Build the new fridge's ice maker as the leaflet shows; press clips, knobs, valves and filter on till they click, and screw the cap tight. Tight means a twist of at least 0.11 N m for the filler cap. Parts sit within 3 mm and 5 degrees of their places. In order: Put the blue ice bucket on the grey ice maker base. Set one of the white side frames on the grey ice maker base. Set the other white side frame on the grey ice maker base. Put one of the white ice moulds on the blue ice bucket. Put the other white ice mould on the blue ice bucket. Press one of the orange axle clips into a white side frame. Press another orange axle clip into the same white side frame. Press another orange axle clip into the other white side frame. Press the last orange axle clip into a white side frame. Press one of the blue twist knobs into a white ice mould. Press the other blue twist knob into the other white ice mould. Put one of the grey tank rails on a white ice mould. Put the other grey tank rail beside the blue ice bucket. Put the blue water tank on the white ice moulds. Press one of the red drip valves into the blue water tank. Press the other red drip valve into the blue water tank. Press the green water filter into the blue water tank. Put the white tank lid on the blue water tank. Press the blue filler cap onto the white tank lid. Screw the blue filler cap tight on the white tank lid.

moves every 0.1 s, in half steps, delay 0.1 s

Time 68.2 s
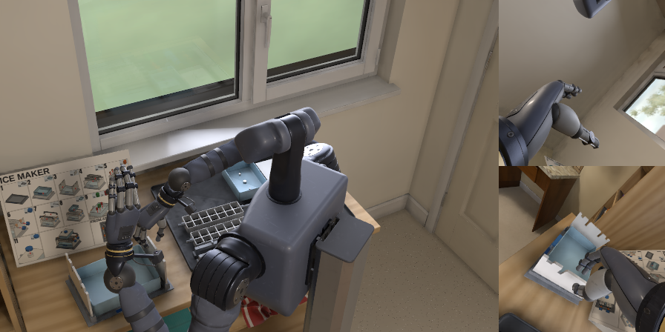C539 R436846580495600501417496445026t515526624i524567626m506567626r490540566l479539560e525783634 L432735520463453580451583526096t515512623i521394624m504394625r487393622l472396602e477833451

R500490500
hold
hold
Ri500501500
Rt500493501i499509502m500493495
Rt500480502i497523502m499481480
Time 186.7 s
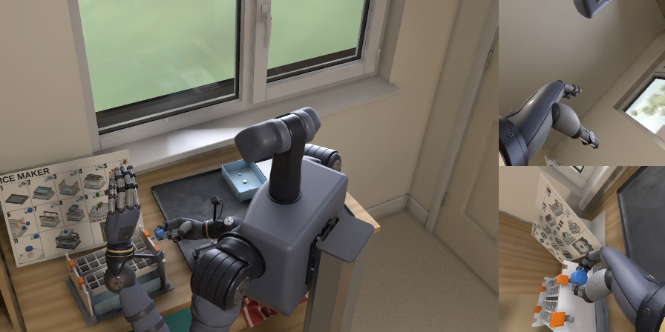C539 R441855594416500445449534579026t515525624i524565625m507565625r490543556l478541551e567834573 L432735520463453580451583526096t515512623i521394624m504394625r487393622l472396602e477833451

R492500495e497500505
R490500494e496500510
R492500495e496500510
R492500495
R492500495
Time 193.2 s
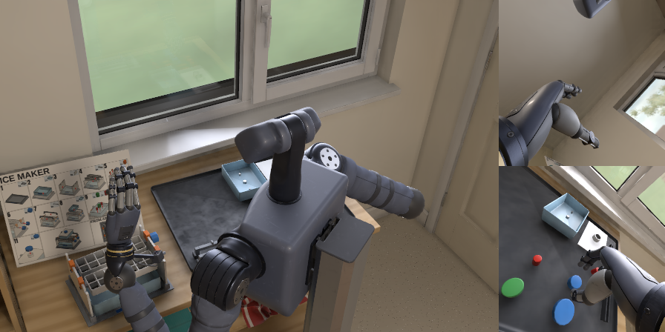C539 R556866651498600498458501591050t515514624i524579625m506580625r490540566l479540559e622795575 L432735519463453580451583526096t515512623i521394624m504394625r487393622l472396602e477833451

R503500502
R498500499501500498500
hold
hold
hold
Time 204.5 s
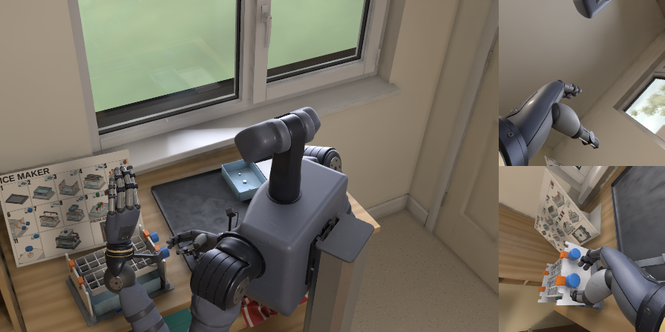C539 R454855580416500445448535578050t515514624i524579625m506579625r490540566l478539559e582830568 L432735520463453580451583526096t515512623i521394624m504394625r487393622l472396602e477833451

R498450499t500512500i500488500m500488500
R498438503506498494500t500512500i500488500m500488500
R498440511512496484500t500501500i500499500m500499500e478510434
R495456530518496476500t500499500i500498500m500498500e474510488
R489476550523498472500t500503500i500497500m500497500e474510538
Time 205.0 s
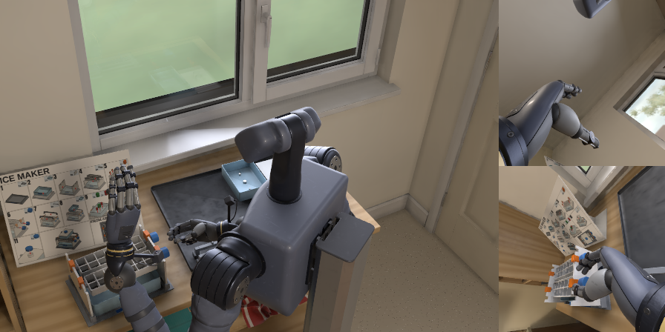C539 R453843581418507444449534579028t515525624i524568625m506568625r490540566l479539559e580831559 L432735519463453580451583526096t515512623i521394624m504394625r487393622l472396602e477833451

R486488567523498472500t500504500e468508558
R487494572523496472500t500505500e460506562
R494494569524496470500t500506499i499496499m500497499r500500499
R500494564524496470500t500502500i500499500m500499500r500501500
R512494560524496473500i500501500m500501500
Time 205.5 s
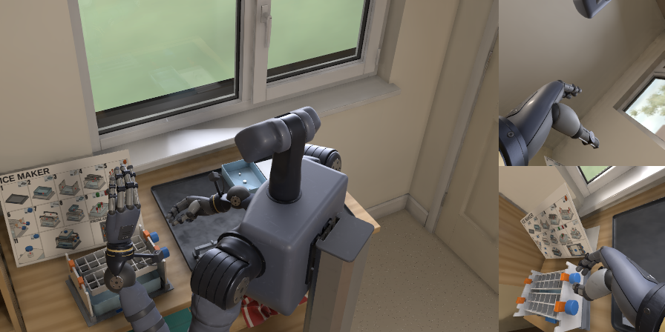C539 R451841598426540447455530584021t515529624i524564625m506564625r490540566l479539559e571833573 L432735520463453580451583526096t515512623i521394624m504394625r487393622l472396602e477833451

R523496557524496473500
R536496551524496470500t500499500i500501500m500501500
R548496544524496470500r500499500
R558502532523494472500
R564508519523494472500
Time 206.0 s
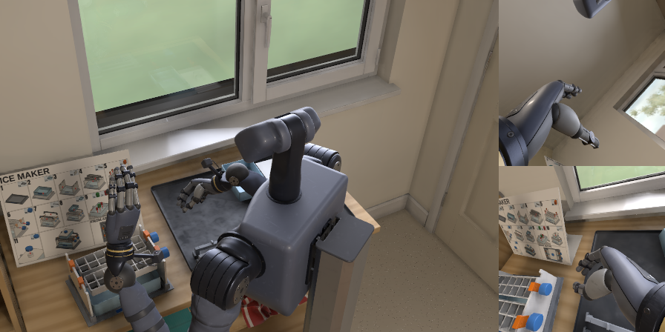C539 R461841615444572458459520589021t515529624i524565625m506565625r490540566l479539559e572828590 L432735520463453580451583526096t515512623i521394624m504394625r487393622l472396602e477833451

R562516506524496470500
R557522496524496470500
R551526490523496472500
R547526485523496472500
R547530478524496470500
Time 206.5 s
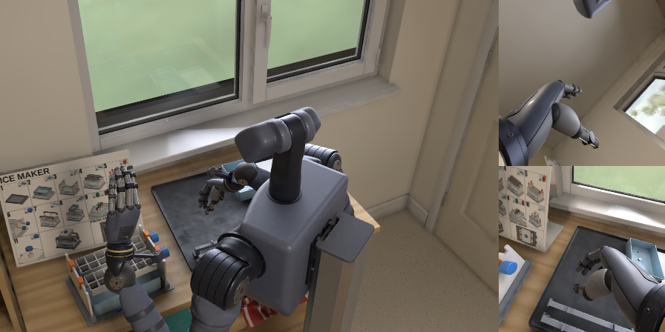C539 R476846616465590473460512591021t515529624i524565625m506565625r490540566l479539559e579825593 L432735520463453580451583526096t515512623i521394624m504394625r487393622l472396602e477833451

R549534475523496472500
R552538471521496471500e522492495
R550538470521496471500
R540532474519496477500
R530526479513496483500
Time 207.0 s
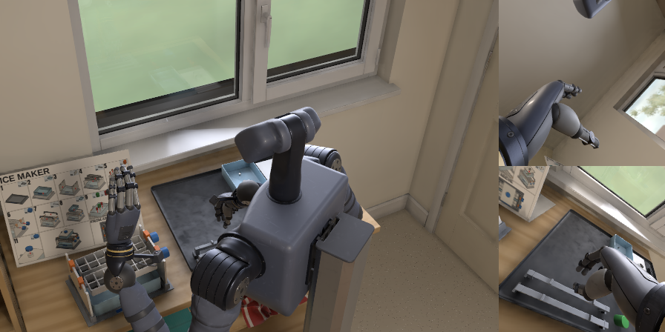C539 R491856610492599493459503591021t515529624i524565625m506565625r490540566l479539559e585823591 L432735519463453580451583526096t515512623i521394624m504394625r487393622l472396602e477833451

R516514489506498490500
hold
hold
R500500500500500500500
hold
hold
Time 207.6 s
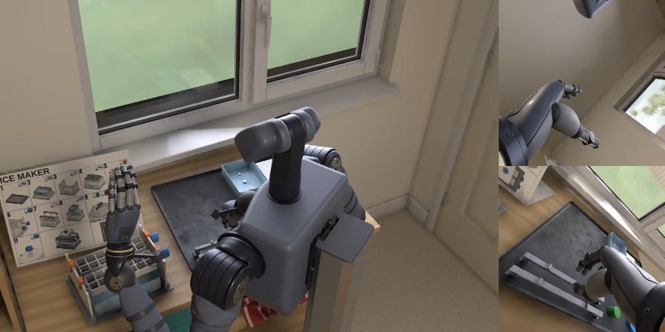C539 R496859608500600500458501591021t515529624i524565625m506565625r490540566l479539559e586823589 L432735520463453580451583526096t515512623i521394624m504394625r487393622l472396602e477833451

R498516499
R498532499
R500536500
R500532500
R500530500501500503500
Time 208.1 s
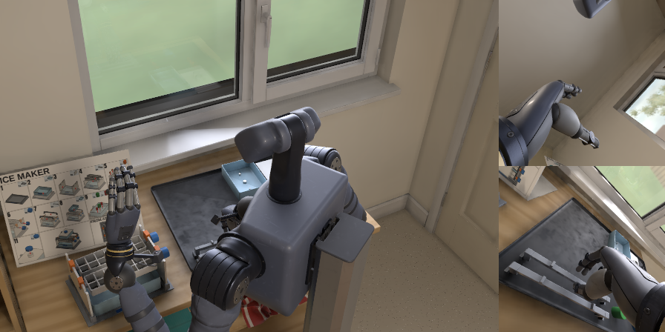C539 R495866608500600499457501591021t515529624i524565625m506565625r490540566l479539559e587824588 L432735520463453580451583526096t515512623i521394624m504394625r487393622l472396602e477833451

R500528500
R500516500500500500500
hold
hold
Rt500504500i500496500m500496500
Rm500495500
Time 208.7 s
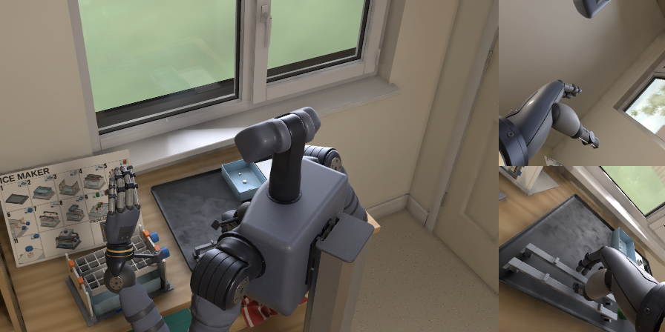C539 R495870607500600499457500590021t515529624i524565625m506565625r490540566l479539559e588824586 L432735520463453580451583526096t515512623i521394624m504394625r487393622l472396602e477833451

Rt500504500i500495500m500495500
Rt500504500i500495500m500495500
Rt500504500i500495500m500495500
Rt500504500i500495500m500495500
Rt500503499i500499499m500499499
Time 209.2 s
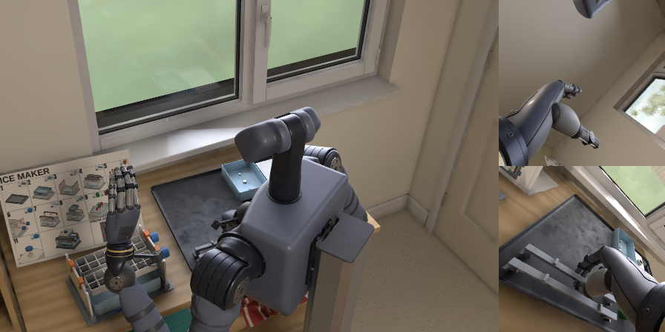C539 R495870608500600500457500590010t515534625i524558626m506558626r490540566l479539559e588824586 L432735520463453580451583526096t515512623i521394624m504394625r487393622l472396602e477833451

Rt501510496i499496498m500497497r500501498l500500498
Rt501516494i498494497m499494496r500500497l501500497
Rt501517494i498492497m499492496r500500497
Rt501515495r500500497l501501497
Rt502515495m500492497r500500497
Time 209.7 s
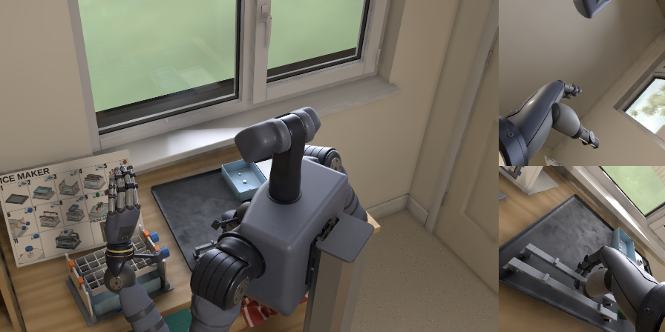C539 R495870608500600500457500590007t515536624i523558625m506558625r490540563l479539557e588824586 L432735520463453580451583526096t515512623i521394624m504394625r487393622l472396602e477833451

Rr500500497l500500498
Rr500500497l500500498
hold
R500496500r500501497l500501498
R500476500
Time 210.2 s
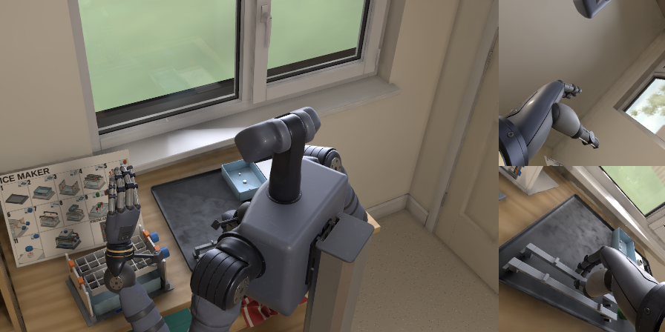C539 R495870607500600500457500590007t515535624i523558625m506557625r490540559l479540553e588824586 L432735520463453580451583526096t515512623i521394624m504394625r487393622l472396602e477833451

R500452500e496496517
R494432501r499501499l500501499
R486420503500498500500
R462418507500496500500
R439420511r500502499
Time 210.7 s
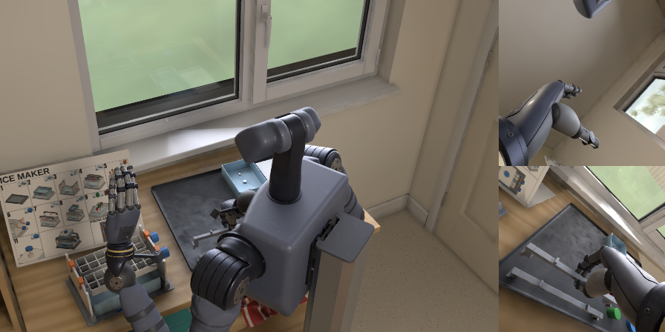C539 R494856608499600500457500590007t515535624i523558625m506557625r490541557l478542551e585824590 L432735520463453580451583526096t515512623i521394624m504394625r487393622l472396602e477833451

R426422512500496500500
R420428511e381510534
R411438505498496499500
R407448498498496499500
R400460489500496500500
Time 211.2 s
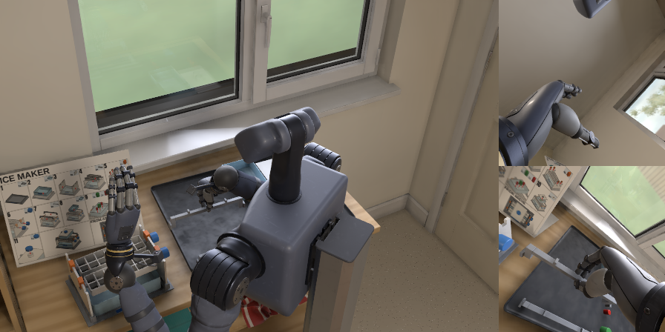C539 R471835610500600499454501589007t515535624i523558625m506557625r490543556l478542551e548828598 L432735520463453580451583526096t515512623i521394624m504394625r487393622l472396602e477833451

R396472481502496501500
R395484476502496501500
R397492472
R397498468499496502500
R398500463
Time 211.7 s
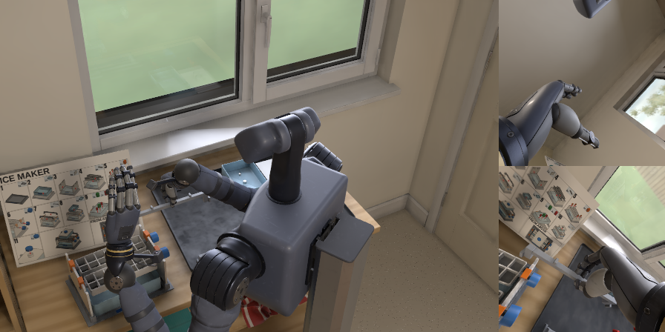C539 R446830605500600500451500587007t515535624i523558625m506557625r490543556l478542551e525824595 L432735520463453580451583526096t515512623i521394624m504394625r487393622l472396602e477833451

R400500460501496503500e422470474
R401500454501496503500e426466472
R406500447499496502500e428458475
R411500439499496502500e429448488
R417502433501496503500e431440496
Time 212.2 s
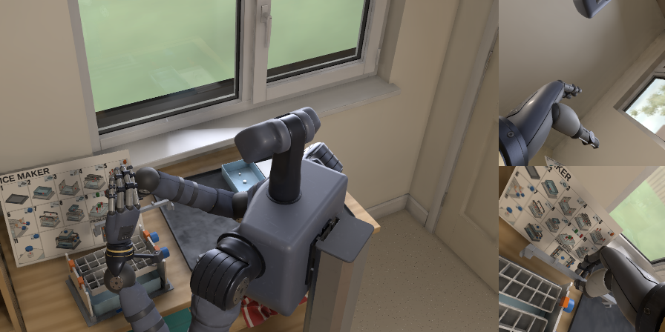C539 R418829593500600499448501585007t515535624i523558625m506557625r490543556l478542551e503815587 L432735520463453580451583526096t515512623i521394624m504394625r487393622l472396602e477833451

R425506436e438438494
R448520455499498502500e458456495
R473532476e481480500
R492526490e496494502
Re502500501
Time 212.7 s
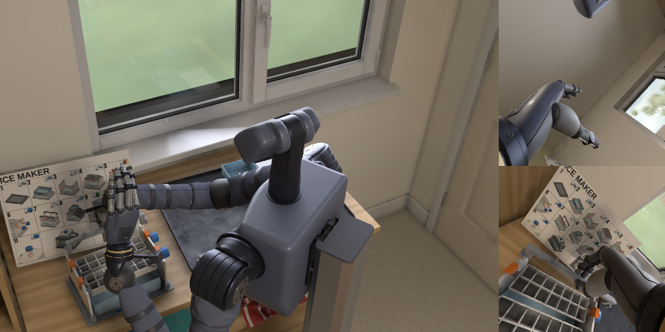C539 R401833579500600500446500584007t515535624i523558625m506557625r490543556l478542551e490802585 L432735519463453580451583526096t515512623i521394624m504394625r487393622l472396602e477833451

R502502501
hold
hold
R498500499
R496502500502498497500
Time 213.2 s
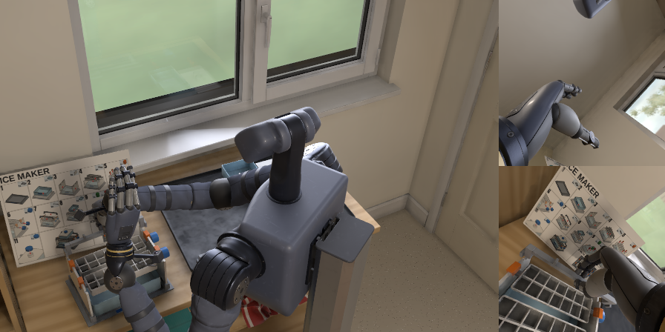C539 R401834579499600500446500584007t515535624i523558625m506557625r490543556l478542551e490802586 L432735519463453580451583526096t515512623i521394624m504394625r487393622l472396602e477833451

R492502497506498494500e485482498
R490504496508498495500e482480498
R490506496508500495500e483480496
R494508498505500496500e489486498
R498508499e497494501
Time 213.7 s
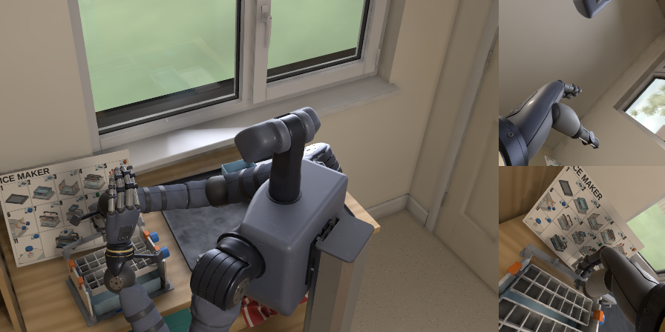C539 R399836578504600505445498583007t515535624i523558625m506557625r490543556l478542551e486797585 L432735519463453580451583526096t515512623i521394624m504394625r487393622l472396602e477833451

R502510501e501498503
R503510502e502500504
R505506503e505502508
R507502504e504502512
R510500506e506502513
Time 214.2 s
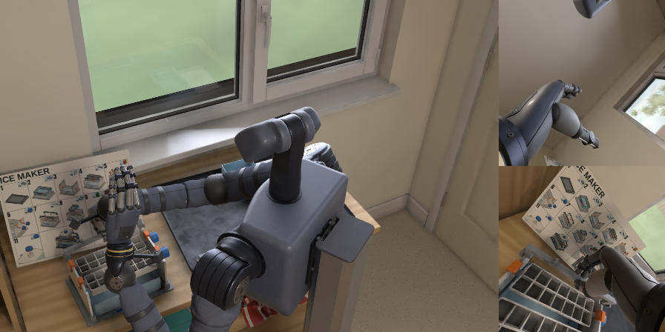C539 R400838578504600505445498583007t515535624i523558625m506557625r490543556l478542551e487797585 L432735520463453580451583526096t515512623i521394624m504394625r487393622l472396602e477833451

R510500506t500515495e508502514
R508504505496500502500e509504515
R507506504496500507500e513506520
R505508503496500507500e513504520
R503508502497500505500e509500515
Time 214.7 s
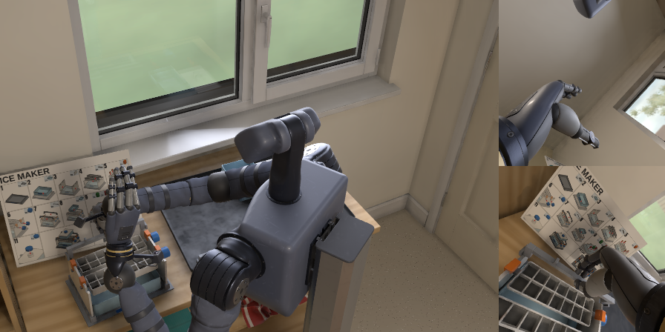C539 R401839580502600504445498583007t515535624i523558625m506558625r490543556l478542551e489798590 L432735519463453580451583526096t515512623i521394624m504394625r487393622l472396602e477833451

R500508500498500503500e502496508
R495508497e496494502
R493508496e494492498
R495506497e496492500
R498508499e498492503
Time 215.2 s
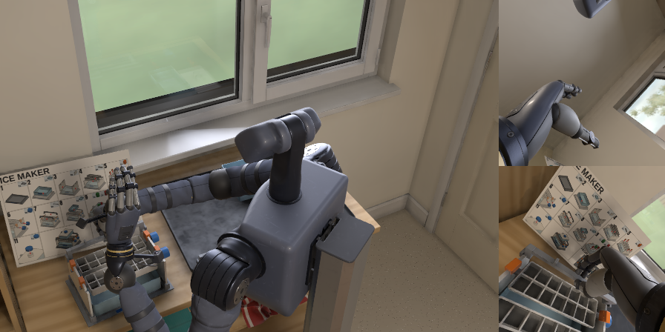C539 R401841579499600502445498583007t515535624i523557625m506557625r490543556l478542551e489797592 L432735519463453580451583526096t515512623i521394624m504394625r487393622l472396602e477833451

hold
hold
hold
R500504500
R500500500t501511496i500495498m499494497
Rt500504499i500498499m500498499
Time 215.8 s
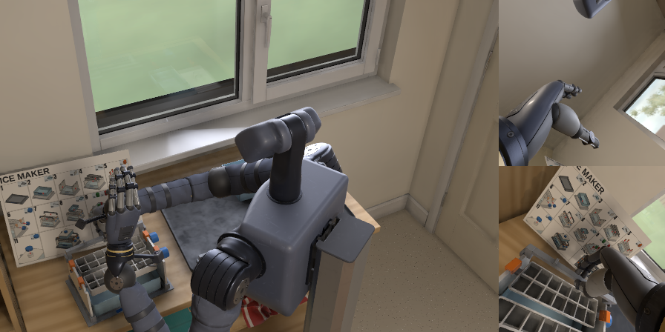C539 R400841579499600502445498583007t515535624i523557625m506557625r490543556l478542551e488796592 L432735519463453580451583526096t515512623i521394624m504394625r487393622l472396602e478833451

Rt500499500i500501500m500501500
Rt500498500i499502500m500502500
Rt500497500i500503500m500503500
Rt500496500i500504500m500504500
Rt500497500i500504500m500505500r500499501l500500501
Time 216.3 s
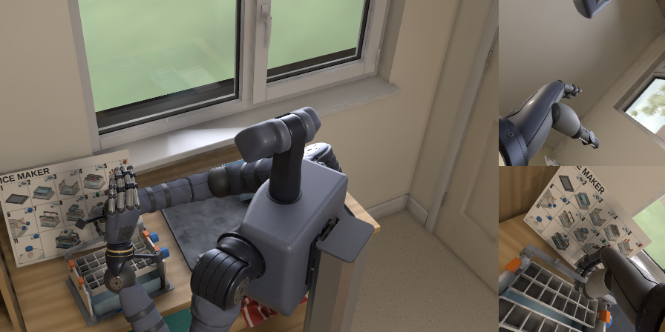C539 R400841579499600502445498583015t515531624i523561625m506561625r490543556l478542551e488796592 L432735519463453580451583526096t515512623i521394624m504394625r487393622l472396602e477833451

Rr500498504l501498503
Rt500499500i500502500r500499503l501497504
Rr500499506l501497504
Rl500499505
Rl500501503
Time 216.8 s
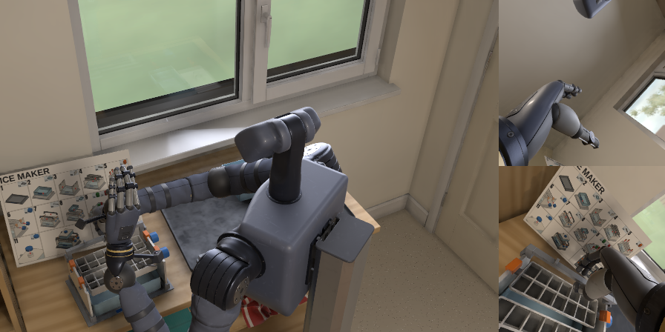C539 R400841579499600502445498583020t515529624i523564625m506564625r490541561l479538556e488796592 L432735519463453580451583526096t515512623i521394624m504394625r487393622l472396602e477833451

Rr500500502l500501503
R500494500r500500502
R500474500
R506454502r500500501
R536452506500502500500r500499501
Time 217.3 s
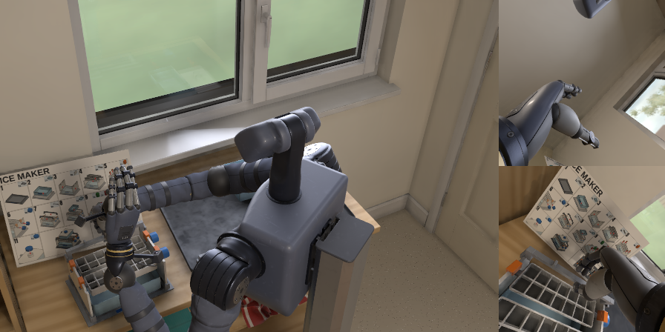C539 R400837579499600502445498583020t515529624i523564625m506564625r490541565l479539560e488795592 L432735519463453580451583526096t515512623i521394624m504394625r487393622l472396602e477833451

R568460512500504500500
R591480517498506499500e551520558
R603494521498506499500
R609502519498504499500
R609504519498504499500
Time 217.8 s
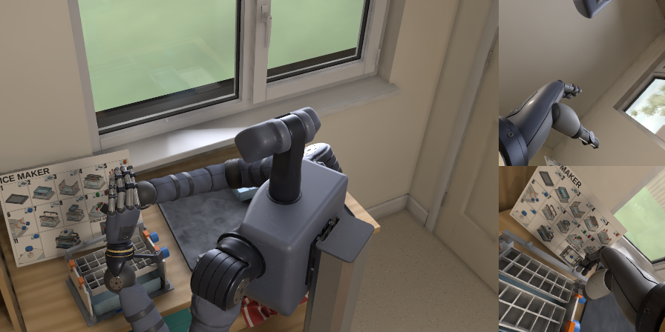C539 R422830583498600501448498585020t515529624i523564625m506564625r490540566l479539560e499799605 L432735520463453580451583526096t515512623i521394624m504394625r487393622l472396602e477833451

R607508518499506497500
R607514518e576518541
R602528518499504497500e581518537
R598544517499506497500e588520530
R596554516498506499500e591518525
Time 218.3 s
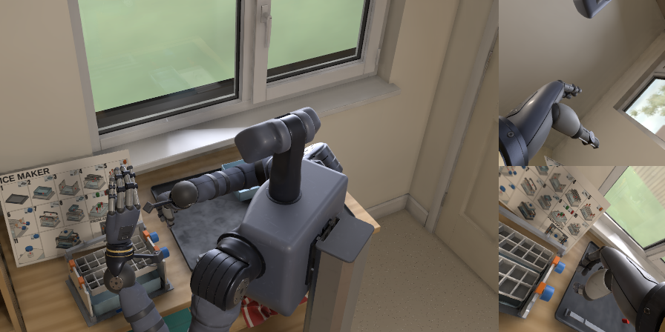C539 R450835588498600501451498587020t515529624i523564625m506564625r490540566l479539560e520805617 L432735520463453580451583526096t515512623i521394624m504394625r487393622l472396602e477833451

R594556517498504499500
R592558516499504497500
R590558515499506497500
R589558514498506499500
R585556516
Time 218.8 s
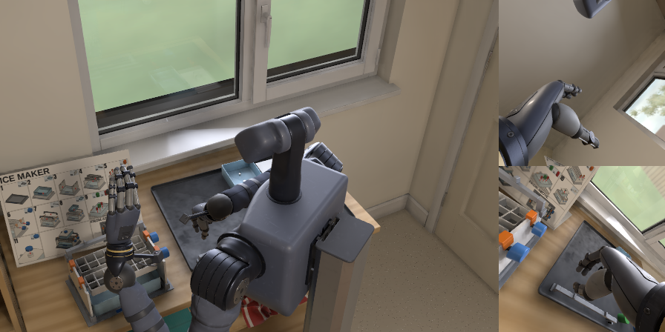C539 R475850592499600500456500590020t515529624i523564625m506564625r490540566l479539560e545809623 L432735520463453580451583526096t515512623i521394624m504394625r487393622l472396602e477833451

R570546513500502500500e568482512
R551534509500502500500e544482509
R526518504
hold
R500500500
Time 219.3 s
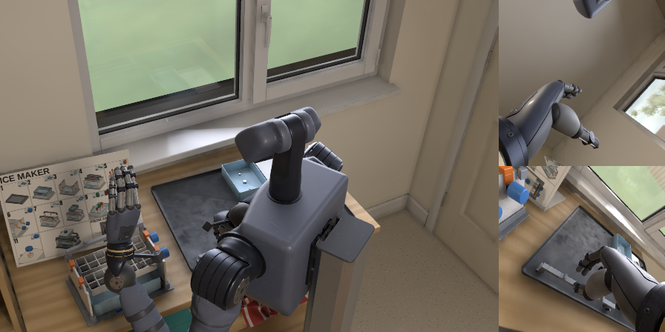C539 R489860595499600499457500590020t515529624i523564625m506564625r490540566l479539560e562805625 L432735520463453580451583526096t515512623i521394624m504394625r487393622l472396602e477833451

hold
hold
R500514500
R501530498501502498500
R501534498
R501532498
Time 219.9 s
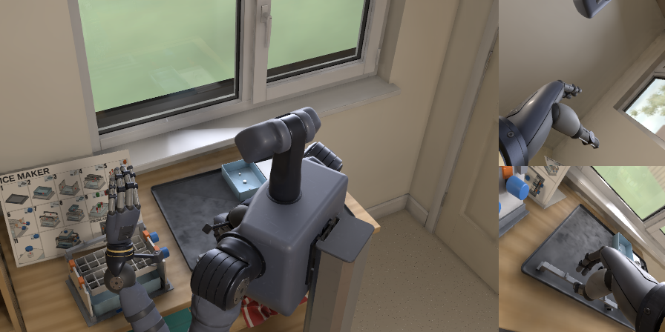C539 R489863595500600500458500591020t515529624i523564625m506564625r490540566l479539560e562806624 L432735520463453580451583526096t515512623i521394624m504394625r487393622l472396602e477833451

R500530500
R500526500
R500516500
hold
hold
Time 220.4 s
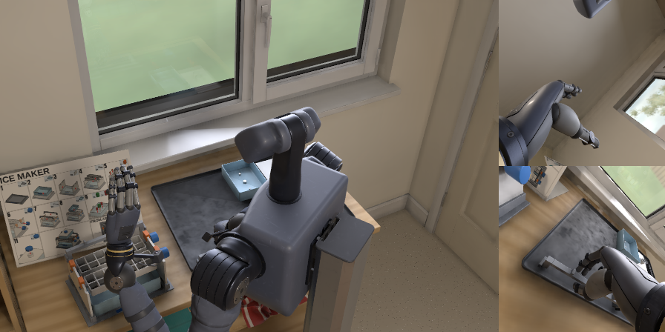C539 R489870595500600500458500591020t515529624i523564625m506564625r490540566l479539560e562808623 L432735520463453580451583526096t515512623i521394624m504394625r487393622l472396602e477833451

Rt500503500i500498500m500497500
Rt500504500i500497500m500496500
Rt500504500m500496500
Rt500504500i500497500m500496500
Rt500503500i500497500m500496500
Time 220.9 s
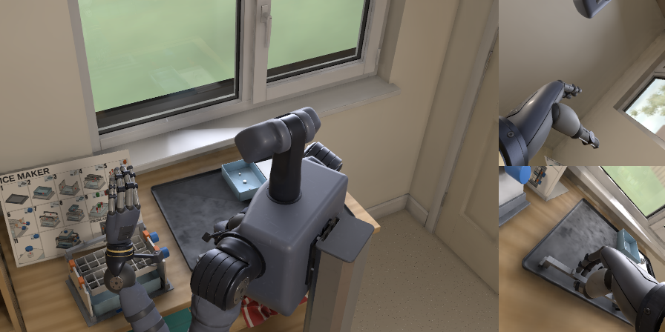C539 R489870595500600500458500591013t515533624i523561625m506560625r490540566l479539560e562808622 L432735520463453580451583526096t515512623i521394624m504394625r487393622l472396602e477833451

Rt500504500i500497500m500496500
Rt500499500i500497500m500501500
Ri500496501
Rt500504499i500500499m500497499
Rt501512497i499498499m500494498r500501498l500500498
Rt502518494i499495497m500491497r500500497
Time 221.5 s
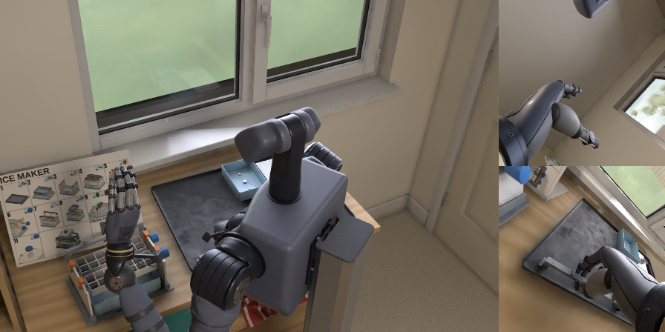C539 R489870595500600500458500591011t515533624i524558626m506559625r490540566l479539560e562808623 L432735520463453580451583526096t515512623i521394624m504394625r487393622l472396602e477833451

R500496500t502518494i499493497m499491496r500500497l501500497
R500476500t501516494r500500497
R496450500r500500497l501501498
R478428500500498500500r500500497l501500498e478486517
R458416502500496500500r500500497l500500498e457488515
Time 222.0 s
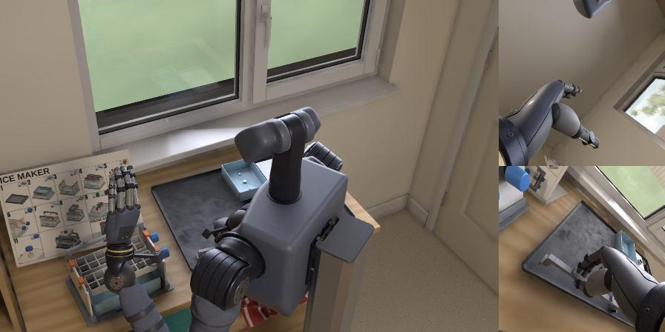C539 R489865595500600500458500591007t515536624i524558625m506558625r490540562l479540556e562807623 L432735520463453580451583526096t515512623i521394624m504394625r487393622l472396602e477833451

R445414501500496500500e444492510
R442416498r500501497l500500498e436496504
R437420495500496500500e425498499
R431426489t501515495l500501498e414498493
R424436478500496500500e400486493
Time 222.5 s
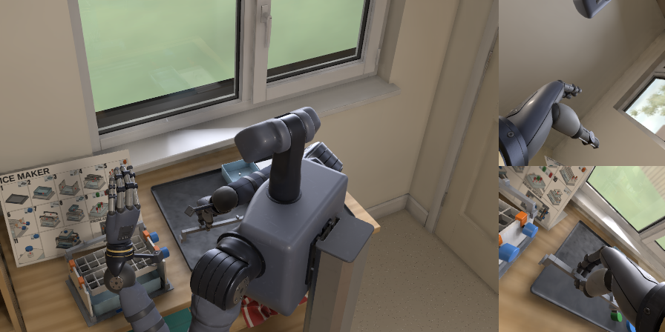C539 R475842595499600500455500589007t515536624i524559625m506558625r491541558l479540553e546805626 L432735520463453580451583526096t515512623i521394624m504394625r487393622l472396602e477833451

R416450468500496500500r499501499l500501499e386456501
R414466460500496500500e384448495
R413476454e396464477
R413488447500496500500m500491496r500502499l500501499e406484457
R415496444e416494446
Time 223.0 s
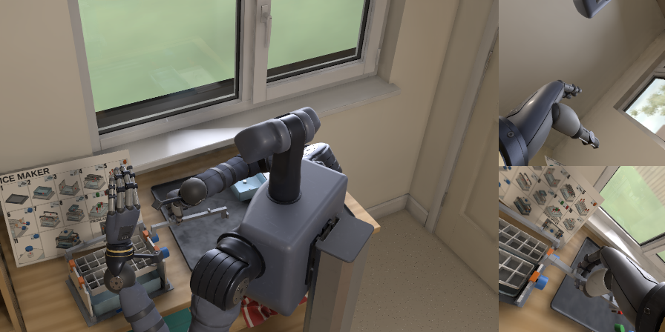C539 R452830585500600500452500588007t515536624i524558625m506558625r490542556l478541552e517797623 L432735520463453580451583526096t515512623i521394624m504394625r487393622l472396602e477833451

R417500440500496500500e423496442
R419498437e424482444
R423498432499496502500e421456450
R426500429e426454446
R434498425499498502500e437472431
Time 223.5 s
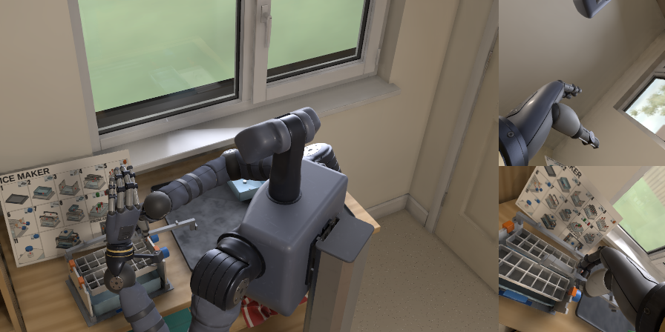C539 R430829568500600500449500586007t515536624i524558624m506558625r490543556l478542551e495791607 L432735520463453580451583526096t515512623i521394624m504394625r487393622l472396602e477833451

R440500419500496500500e441472425
R442502416e443454426
R448504422501496503500e451456428
R465518447e473486445
R484530473e492506469
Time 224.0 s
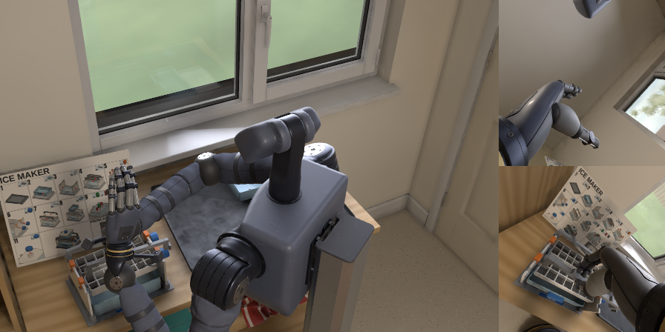C539 R413830547500600500447500585007t515536624i524558624m506558625r490543556l478542551e479781587 L432735519463453580451583526096t515512623i521394624m504394625r487393622l472396602e477833451

R495522492
hold
R502500501
hold
hold
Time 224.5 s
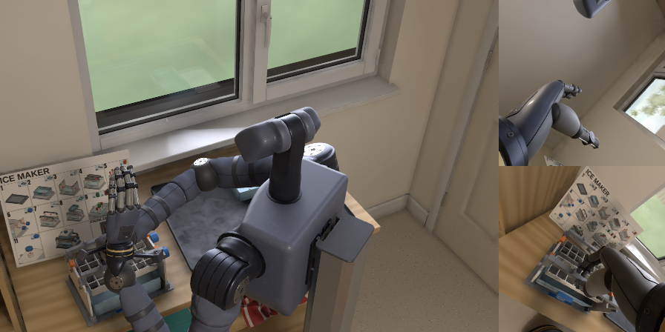C539 R411834543499600500447500585007t515536624i524558624m506558625r490543556l478542551e478782583 L432735520463453580451583526096t515512623i521394624m504394625r487393622l472396602e477833451

R498502499502498497500i499493498m499490495
R497506498505498489500
R494508494510498485500
R494508494510496485500
R496510495509496487500
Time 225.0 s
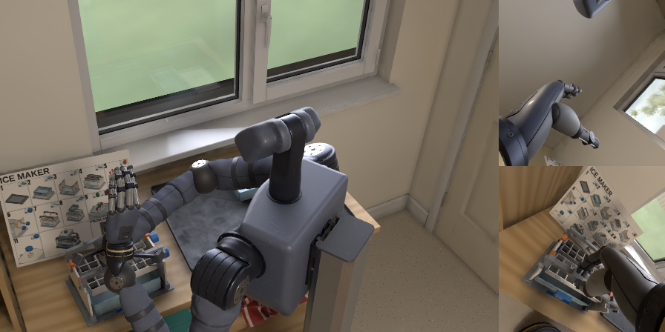C539 R410836543506600504446500584007t515536624i524558625m506558625r490543556l478542551e476781579 L432735520463453580451583526096t515512623i521394624m504394625r487393622l472396602e477833451

R499510497
R500510500
R501510503
R503508502
R507504504
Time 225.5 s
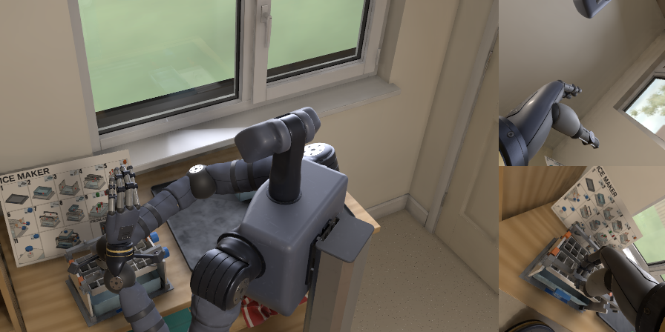C539 R410838542512599508444500583007t515536624i524558625m506558625r490543556l478542551e475781574 L432735520463453580451583526096t515512623i521394624m504394625r487393622l472396602e477833451

R508502505
R511502505499500502500
R510504504497500505500
R507504504496500507500
R503506502497500505500
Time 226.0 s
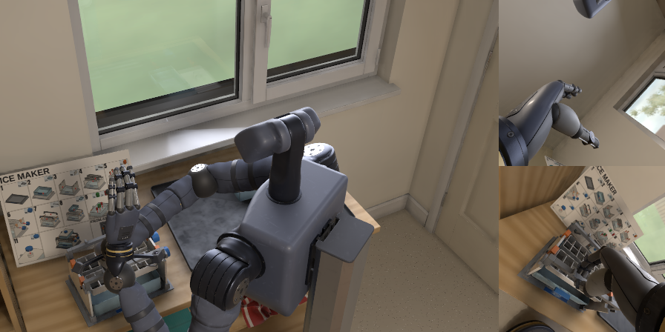C539 R412840543510599507444500583007t515536624i524558625m506558625r490543556l478542551e477782578 L432735519463453580451583526096t515512623i521394624m504394625r487393622l472396602e477833451

R500506500498500503500
R497506498
R493506496
R493506496
R497504498
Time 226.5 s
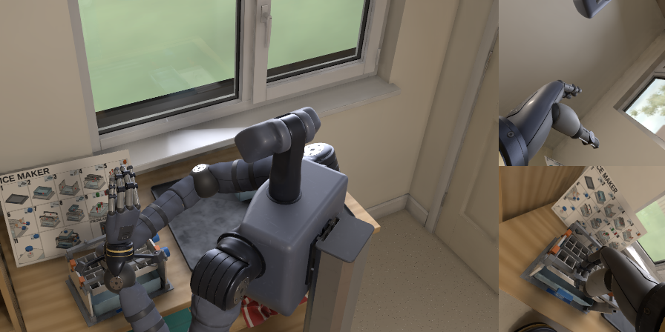C539 R411841543507600505444500583007t515536624i524558625m506558625r490543556l478542551e477784578 L432735520463453580451583526096t515512623i521394624m504394625r487393622l472396602e477833451

R500506500
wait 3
R500502500
R500500500t500512496i499495498m500493496
Rt500504499i500498500m500497499
Rt500499500i500501500m500501500
